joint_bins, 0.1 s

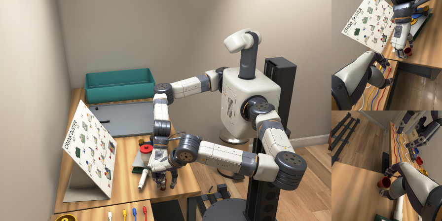R joints 83 -4 -91 77 75 -52 14, 497 233 41, 0 0 -100, 34 94 0, 47, tips 15 16 124, 23 77 125, 6 78 125, -10 41 64, -22 40 57. L joints 77 80 -67 104 104 -67 -24, 507 364 141, 0 0 -100, -70 72 0, 40, tips 14 -19 125, 24 -74 126, 6 -75 125, -10 -40 66, -22 -39 60. Torso joints 606. Base. Camera 676 1303 926, -16 -88 -45, -98 20 -2

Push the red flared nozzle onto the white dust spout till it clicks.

130 128 130 129 130 126 128 124 128 128 128 128 128 128 128 128 128 128 128 128 128 128 128 128 128 128 128 128 128 128 106 128 128 128 128 128 128 128 128 128 128 128 128 128 128 128 128 128 128 128
